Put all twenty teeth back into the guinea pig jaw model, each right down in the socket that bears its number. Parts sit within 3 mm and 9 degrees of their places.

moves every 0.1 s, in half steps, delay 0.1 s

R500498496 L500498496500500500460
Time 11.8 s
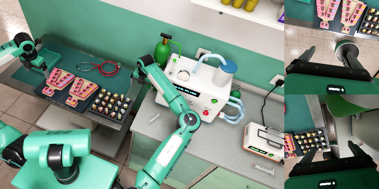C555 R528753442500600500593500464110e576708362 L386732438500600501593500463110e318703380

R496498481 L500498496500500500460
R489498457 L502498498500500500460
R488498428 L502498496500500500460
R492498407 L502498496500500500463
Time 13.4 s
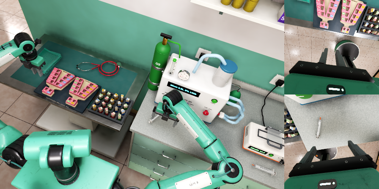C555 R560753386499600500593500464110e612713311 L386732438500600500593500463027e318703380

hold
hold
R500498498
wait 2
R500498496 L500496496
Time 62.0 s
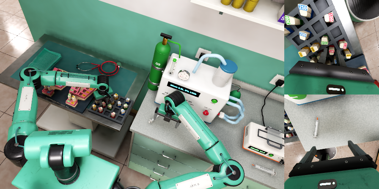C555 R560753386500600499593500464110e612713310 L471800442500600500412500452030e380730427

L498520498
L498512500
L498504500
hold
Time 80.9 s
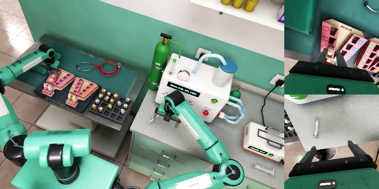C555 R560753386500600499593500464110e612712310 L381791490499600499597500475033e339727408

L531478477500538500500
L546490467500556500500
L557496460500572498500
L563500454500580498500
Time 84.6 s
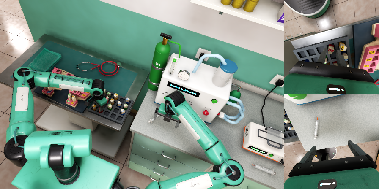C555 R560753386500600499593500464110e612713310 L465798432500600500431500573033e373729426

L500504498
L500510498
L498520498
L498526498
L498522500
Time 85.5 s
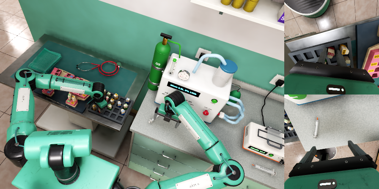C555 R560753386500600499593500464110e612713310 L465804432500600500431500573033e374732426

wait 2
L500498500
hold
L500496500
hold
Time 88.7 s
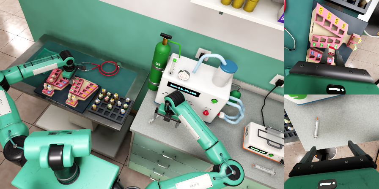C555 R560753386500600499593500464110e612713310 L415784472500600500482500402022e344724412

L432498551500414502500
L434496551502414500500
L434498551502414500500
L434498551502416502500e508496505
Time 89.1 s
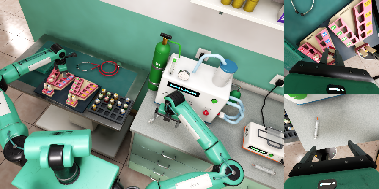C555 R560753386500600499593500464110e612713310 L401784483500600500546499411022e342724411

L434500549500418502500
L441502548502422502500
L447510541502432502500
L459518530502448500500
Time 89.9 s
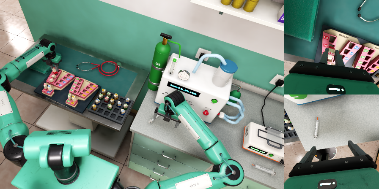C555 R560753386500600499593500464110e612713310 L382791498500600499597500475022e345727413

hold
hold
L500498496
hold
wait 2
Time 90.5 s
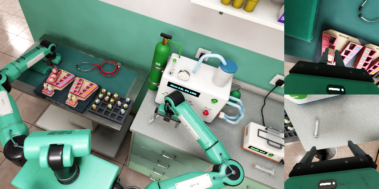C555 R560753386500600499593500464110e612713310 L382792498500600499597500475022e345728413

hold
hold
L502496496
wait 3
L502500498502496502500
L502504498504492502500
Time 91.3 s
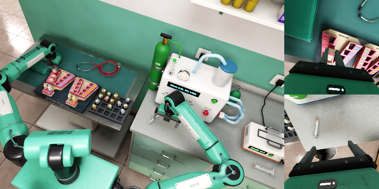C555 R560753386500600499593500464110e612713310 L382792498500600500597500475022e345728413

L502506498
L500508496502496500500
L502508498
L500510498
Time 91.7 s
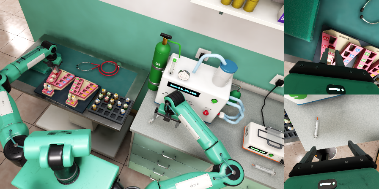C555 R560753386500600499593500464110e612713310 L382794498499600501598501479022e345728413

L500510498e507500507
L500510496
L502510496
L500514496
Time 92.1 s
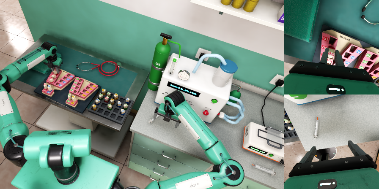C555 R560753386500600499593500464110e612713310 L382796498499600502598501479022e345729413

L500516498
L500516496
L502512496
hold
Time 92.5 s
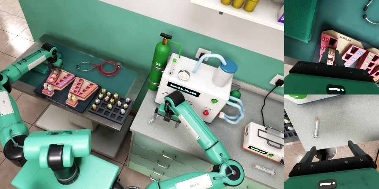C555 R560753386500600499593500464110e612713310 L382798498499600502598501479022e345729413

hold
L500504496498500500511
L500502496
L500498498
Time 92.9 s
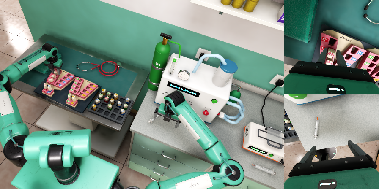C555 R560753386500600499593500464110e612713310 L382799498499600501598501479033e346730413

L500490498
L500482498
L502476496
L506460497502506500500
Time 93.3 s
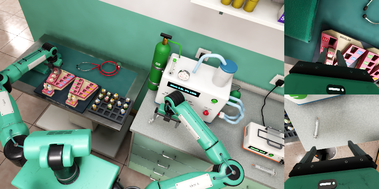C555 R560753386500600499593500464110e612713310 L382797498499600501598501479033e346729413

L511450493500512500500
L526458485500526500500
L541478478500542500500e506486503
L558490470500560500500
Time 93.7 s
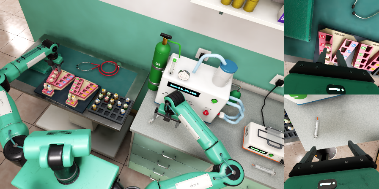C555 R560753386500600499593500464110e612713310 L386789496499600502594501465033e345727412

L570494463498572500500
L577498460498580500500
L579500460498582498500
L581498458498584498500e523500514
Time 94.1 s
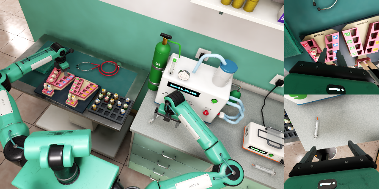C555 R560753386500600499593500464110e612713310 L402788489500600501560501420033e346726413

L581498458500584500500e525496515
L581498458500582500500e527496515
L579500458498584500500e532498518
L581498458498584500500
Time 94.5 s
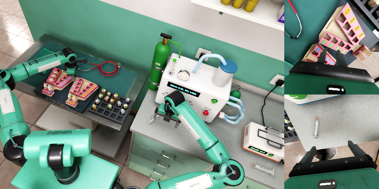C555 R560753386500600499593500464110e612713310 L419788480500600501501501400033e350725416

L579498458500584500500
L579498458500584498500
L579498458500582498500e544502521
L581498458500584500500e550498521
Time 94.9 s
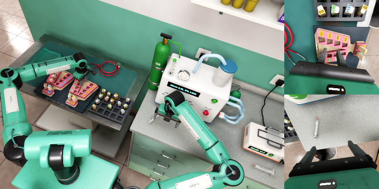C555 R560753386500600499593500464110e612713310 L437788471500600500441500420033e358726420

L579498460500584500500e556496522
L579498460498584500500e556498520
L579498460498584500500
L577508458500582498500
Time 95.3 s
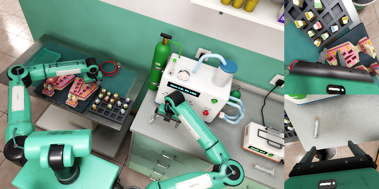C555 R560753386500600499593500464110e612713310 L455788463500600500404500472033e369725424

L573518462500578498500
L562524466500566500500e551512512
L549530473500554500500e543510509
L532526481500536498500
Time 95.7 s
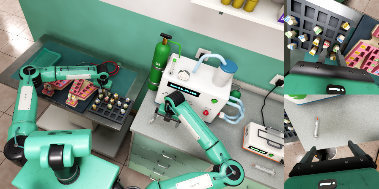C555 R561753386500600499593500464110e612713310 L471794454499600500405499531033e383727428

L517520488500520498500
L505514494500508500500
L500508498500502500500
hold
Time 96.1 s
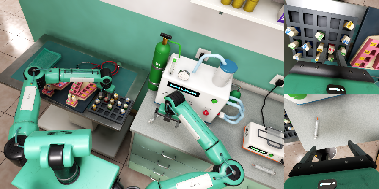C555 R560753386500600499593500464110e612713310 L474798453500600500408500540033e385729428

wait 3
L498500500
L496500500
hold
hold
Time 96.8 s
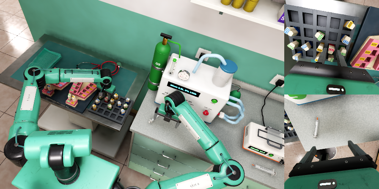C555 R561753386500600499593500464110e612713310 L474798453500600500408500539033e385729428

hold
L498502498
L498510496
L496520496
L498526498
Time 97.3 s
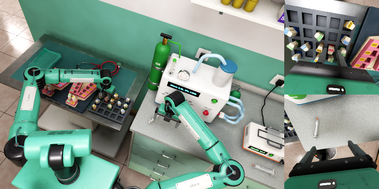C555 R561753386500600499593500464110e612713310 L473799453500600500408500539033e385730428

L498522500
L498514498
L498506498
hold
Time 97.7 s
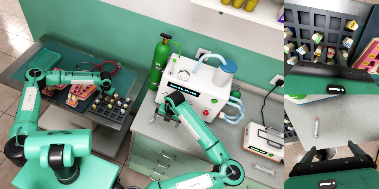C555 R561753386500600499593500464110e612713310 L473804453500600500408500539033e385733428

hold
hold
L498498498500500500485
hold
hold
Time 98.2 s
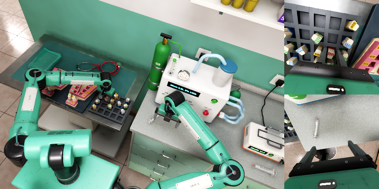C555 R560753386500600499593500464110e612713310 L473804453500600500408500539023e385733428

hold
L500492500
L498484500500500498495
L494464501500496498500
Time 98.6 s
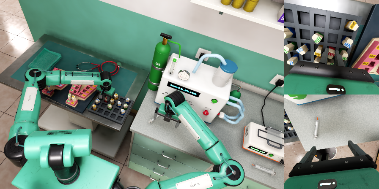C555 R560753386500600499593500464110e612713310 L473803453500600500408500539023e385733428

L487440505500488500500
Re500500502 L474434513500474500500e484466498
L457446524500458500500
L442466534500440502500
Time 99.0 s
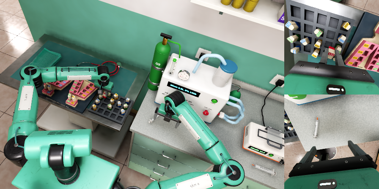C555 R561753386500600499593500464110e612713310 L469792455500600500403500525023e382727428

L429484541500426502500
L421496546500420500500e451500487
L416500547502416500500e451498485
L416498547502414502500e457498485
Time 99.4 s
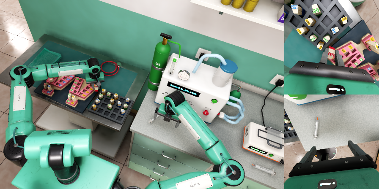C555 R560753386500600499593500464110e612712310 L454789465500600500405500469023e371726425

L419498546500416502500e461504486
L420496548500416500500e465502486
L418500548502414500500e469498487
L418498548502416502500
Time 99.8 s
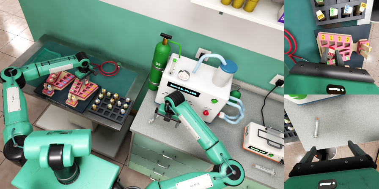C555 R560753386500600499593500464110e612713310 L433789477500600500450500413023e359725421

L419496546500416502500
L421496546500416500500
L418498548502416500500
L419498546502416500500e488496495
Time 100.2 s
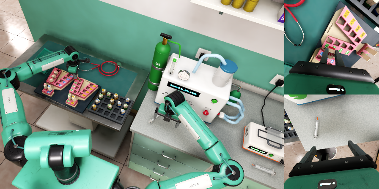C555 R560753386500600499593500464110e612713310 L418789486500600500504500400023e355726418

L419498546502414500500
L420496548502414502500
L418500548500414502500
L423498544500418500500
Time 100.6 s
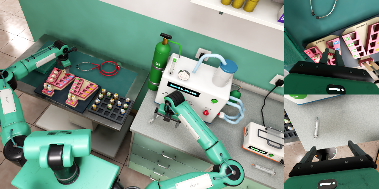C555 R560753386500600499593500464110e612713310 L398789498500600500571500429023e352726417

L429498541502426500500e513500507
L442498532502438502500
L459504522502456502500
L474510513502474500500
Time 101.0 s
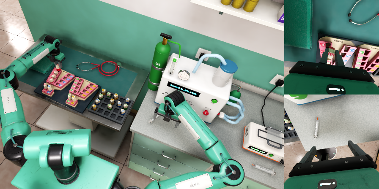C555 R560753386500600499593500464110e612712310 L386789505500600500594500466023e354726418

L487512505500488500500
L498510500
L500506498
L500504496
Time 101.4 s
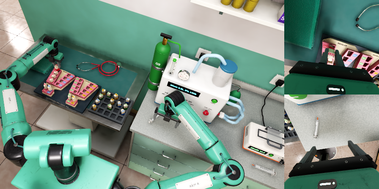C555 R560753386500600499593500464110e612712310 L383792507500600500597500474023e355728418

hold
hold
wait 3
L502496496
hold
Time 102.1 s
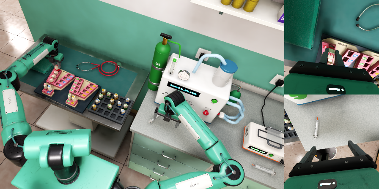C555 R560753386500600499593500464110e612712310 L383793507500600500597500474023e355728418

hold
hold
L502500498502498500500
L504504498504494500500
L502506498504492500500
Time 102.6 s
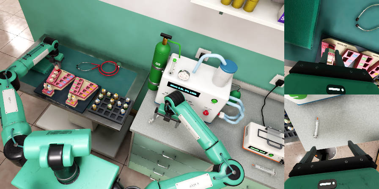C555 R560753386500600499593500464110e612712310 L384793507500600501597501476023e354729418

L500508498
L500510498
L500508498
L502508496
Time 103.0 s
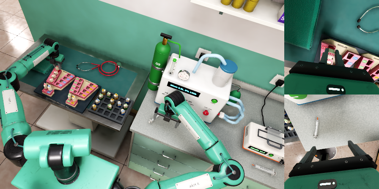C555 R560753386500600499593500464110e612712310 L384795507500600502598501478023e354729418

L502510496
L502512496
L500514496
L500514496
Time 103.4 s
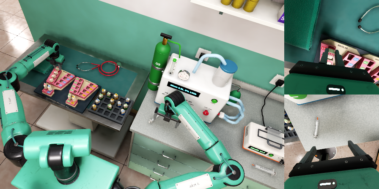C555 R560753386500600499593500464110e612712310 L384797507499600502598501478023e354730418

L502514496
L502512496
hold
hold
L502506496498500498510
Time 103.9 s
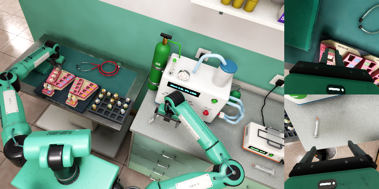C555 R560753386500600499593500464110e612712310 L384799507499600502598501478023e354731418

L502504496
L500498498
L500488498
L500482498
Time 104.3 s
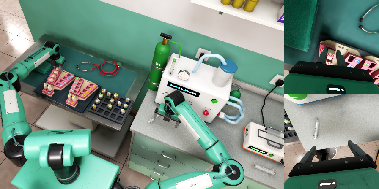C555 R560753386500600499593500464110e612712310 L384799507500600501598500478033e355731418

L500474498
L502458496502504500500e500480502
Re500500502 L511446491500508500500e500472500
L528454481500518500500
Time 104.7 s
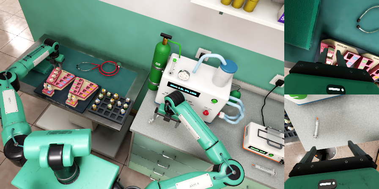C555 R560753386500600499593500464110e612712310 L384794507500600502597500477033e354729418

L549474471500530500500
L575488458500546500500
L592494446498558500500
L605498439498566500500e515494508
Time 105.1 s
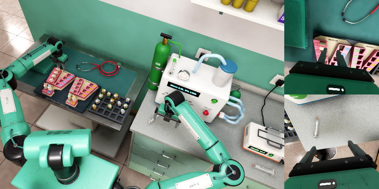C555 R560753386500600499593500464110e612712310 L397788500500600502587501450033e352726417

L611498435500570500500
L614496434500570500500
L612498436498570500500
L611500436498570500500e544498521
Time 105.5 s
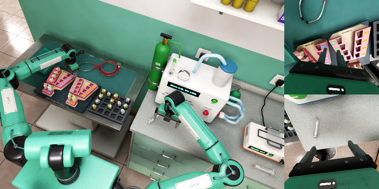C555 R560753386500600499593500464110e612713310 L422787486501600502550501413033e357725419

L612500436498572500500e554492524
L612498436498572500500
L612498434500570500500
L612498436500570498500
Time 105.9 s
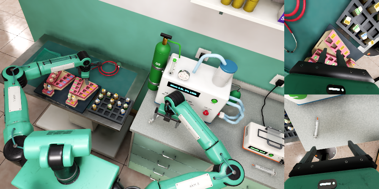C555 R560753386500600499593500464110e612712310 L443788474500600500503500400033e365724423

L612498436500570498500e578500522
L609498437500570500500e580496519
L612498436500570500500e591502518
L607508437500568500500e593510514
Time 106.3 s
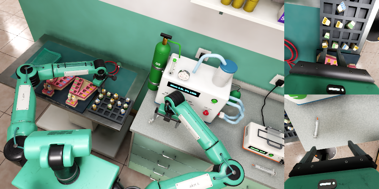C555 R560753386500600499593500464110e612712310 L471788458500600500446500416033e386724428

L599520440500564500500e590512508
L582528450500554500500e578520504
L562528464500542498500e560522502
L537524478500524498500e538516500
